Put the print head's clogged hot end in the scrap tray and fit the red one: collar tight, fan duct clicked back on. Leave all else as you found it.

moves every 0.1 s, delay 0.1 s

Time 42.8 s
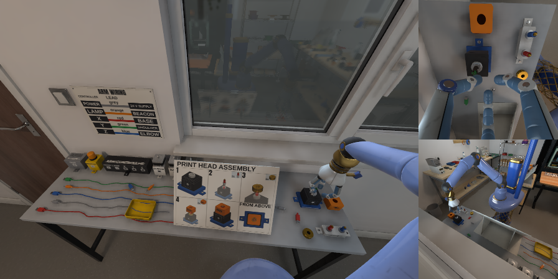C541 R619657353499600499444498417025t500479645i518510645m483510645e599562282

R505520509t500502500i498499500m501499500
R502520503t500499501i502501501m498501501
R501515500
R500508499
R499503500
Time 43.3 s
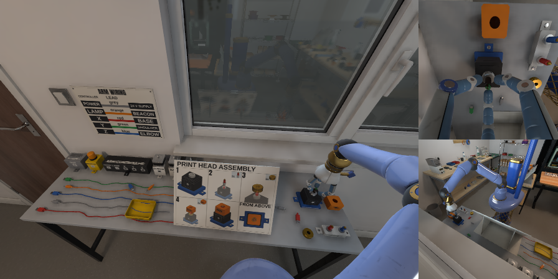C541 R622666358500600499444499417026t500479646i518511646m482511646e602569288

hold
R500500500t500502500i498499500m501499500
Rt500505500i496498500m503498500
hold
Rt500505500i496498500m503498500
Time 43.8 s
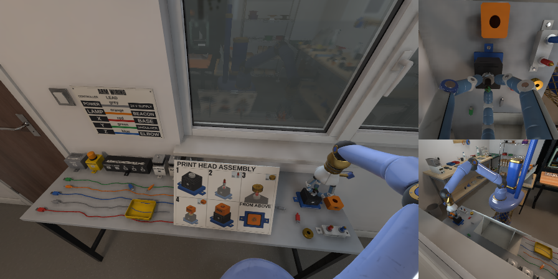C541 R622666358500600500444500417025t500480646i518510646m482510646e602569288

Rt500505500i496498500m503498500
Rt500505500i496497500m503498500
Rt500505500i496497500m504498500
Rt500505500i496497500m504498500
Rt500499500i496498500m504498500
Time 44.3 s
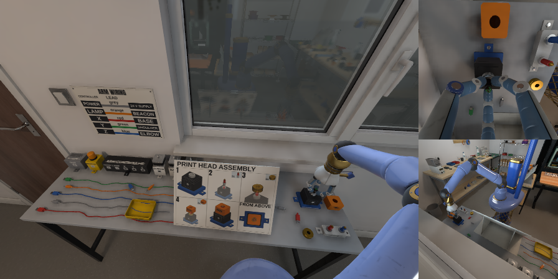C541 R622666358500600500444500417012t500488647i512507647m486508646e602569288

Rt500502499i497498499m502499499
Rt500506496i493496495m506496496
Rt500511495i489494493m511494494
Ri489494492m511494493
Rt500510495i489494493
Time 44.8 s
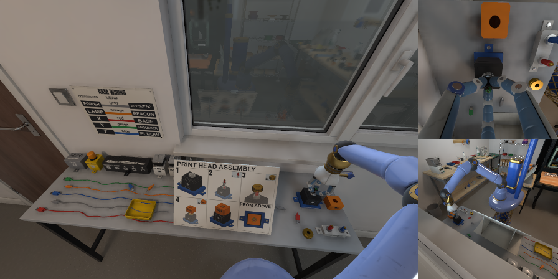C541 R622666358500600500444500417008t500489646i510506646m488507646e602569288

hold
Ri489494494
hold
R500498500
R500490500
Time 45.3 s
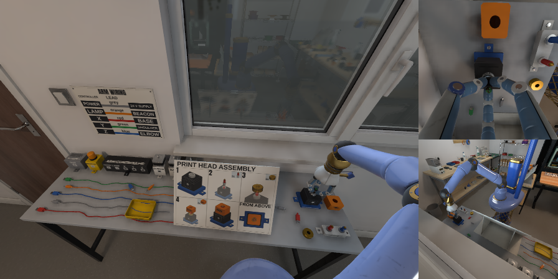C541 R622666358500600500444500417008t500490646i510506646m488507646e602569288

R500481500
R499474499
R498469499
R493460498
R486452496
